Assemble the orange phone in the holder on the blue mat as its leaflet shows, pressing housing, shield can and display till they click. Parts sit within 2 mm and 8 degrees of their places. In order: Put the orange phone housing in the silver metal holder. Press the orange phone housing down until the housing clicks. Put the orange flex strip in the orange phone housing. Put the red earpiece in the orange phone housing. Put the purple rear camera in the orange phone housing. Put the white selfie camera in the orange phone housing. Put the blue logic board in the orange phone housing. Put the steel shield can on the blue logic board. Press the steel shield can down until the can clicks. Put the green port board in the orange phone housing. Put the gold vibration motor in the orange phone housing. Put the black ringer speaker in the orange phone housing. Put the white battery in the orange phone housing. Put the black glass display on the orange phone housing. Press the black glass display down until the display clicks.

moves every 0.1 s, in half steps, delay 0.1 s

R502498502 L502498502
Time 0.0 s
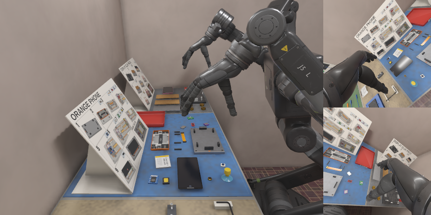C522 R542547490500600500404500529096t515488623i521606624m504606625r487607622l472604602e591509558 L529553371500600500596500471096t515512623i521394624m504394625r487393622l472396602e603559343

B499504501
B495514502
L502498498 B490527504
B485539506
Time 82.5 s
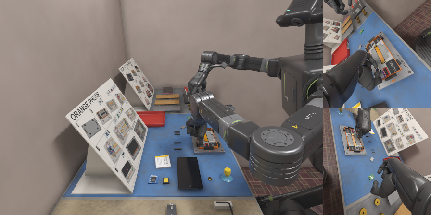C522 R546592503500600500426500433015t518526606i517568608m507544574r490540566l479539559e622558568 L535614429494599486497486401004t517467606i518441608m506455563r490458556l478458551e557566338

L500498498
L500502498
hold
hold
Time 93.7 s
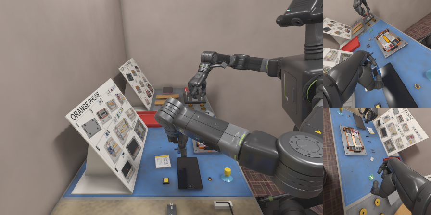C522 R546592503500600500426500433015t518526606i517568608m507544574r490540566l479539559e622558568 L519604404512599502490503401020t517478607i517430608m506455563r490457556l478458551e565565329

L593504564503496484500
L591510562503498486500
L585520558503498488500
L568522549504498490500
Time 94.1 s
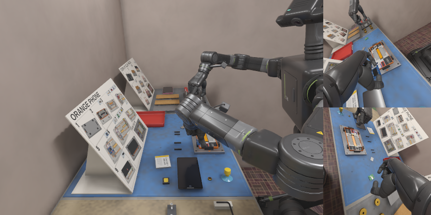C522 R546592503500600500426500433015t518526606i517568608m507544574r490540566l479539559e622558568 L540605419523597504493506400020t517478607i517430608m506455563r489457556l478458551e565567328

L552524536
L533522522
L521516513
hold
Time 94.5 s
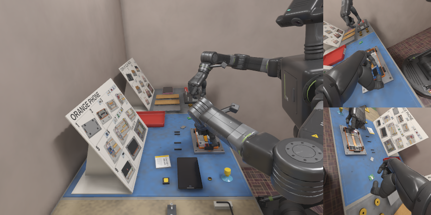C522 R546592503500600500426500433015t518526606i517568608m507544574r490540566l479539559e622558568 L549610425527596505494507400020t517478607i517430608m506455563r489457556l478458551e565569329

L504500502502500500500
hold
L500498498
L500498498
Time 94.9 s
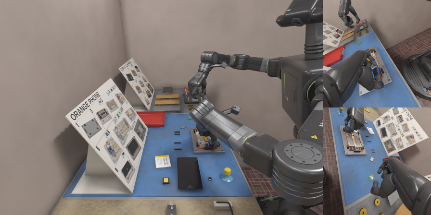C522 R546592503500600500426500433015t518526606i517568608m507544574r490540566l479539559e622558568 L550611426527596506494508400020t517478607i517430608m506455563r489457556l478458551e565570329

L500504498504502494500
L500508500508504490500
L500510500508504492500
L500508500
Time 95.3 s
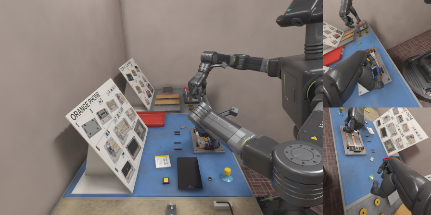C522 R546592503500600500426500433015t518526606i517568608m507544574r490540566l479539559e622558568 L549612426530595508493510401020t517478607i517430608m506455563r489457556l478458551e565571329

L502506498
hold
L502500498
hold
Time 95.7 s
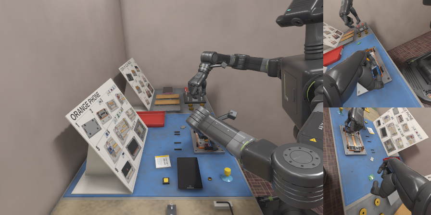C522 R546592503500600500426500433015t518526606i517568608m507544574r490540566l479539559e622558568 L549613426532594509493512401020t517478607i517430608m506455563r489457556l478458551e566572329

hold
L502500498
L502500498498500500500
hold
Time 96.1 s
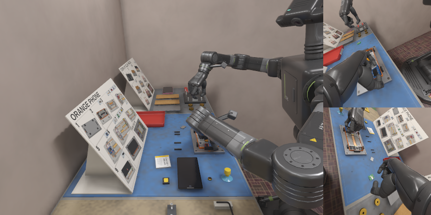C522 R546592503500600500426500433015t518526606i517568608m507544574r490540566l479539559e622558568 L549614426532594509493512401020t517478607i517430608m506455563r489457556l478458551e566572329

L500500500494500500500
L500500500490500502500
L500500500490500502500e488488511
L500500500492500500500
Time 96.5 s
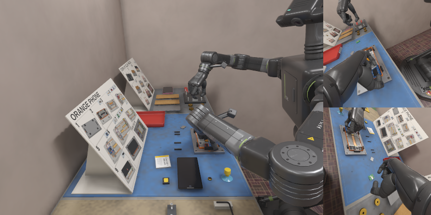C522 R546592503500600500426500433015t518526606i517568608m507544574r490540566l479539559e622558568 L549614426531595504492507401020t517477607i517430609m506455563r489457556l478458551e565572330

hold
L500498500t498495498i502508496
hold
Lt498496499i501506497
